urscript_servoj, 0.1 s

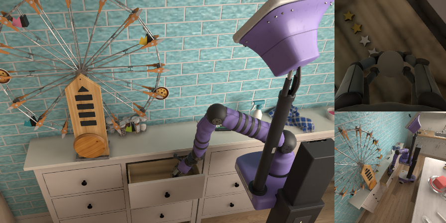R joints -78 60 -11 116 -3 -24 111, 277 477 66, 26 41 -87, 84 -54 0, 19, tips 19 -18 145, 18 17 145, -18 21 146, -18 -21 146. Torso joints 547. Camera -872 765 1454, 77 -15 -61, -18 -98 2
servoj([-1.3576, 1.0540, -0.1957, 2.0188, -0.0576, -0.4182, 1.9382])
rq_move(216)
set_thumb([0.019, -0.018, 0.145])
set_index([0.018, 0.017, 0.145])
set_middle([-0.018, 0.021, 0.146])
set_ring([-0.018, -0.021, 0.146])
set_torso([0.547])

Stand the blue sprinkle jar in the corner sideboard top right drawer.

servoj([-1.3553, 1.0650, -0.1943, 2.0143, -0.0551, -0.4242, 1.9369])
rq_move(246)
set_thumb([0.019, -0.015, 0.144])
set_index([0.018, 0.011, 0.143])
set_middle([-0.018, 0.014, 0.144])
set_ring([-0.018, -0.014, 0.144])
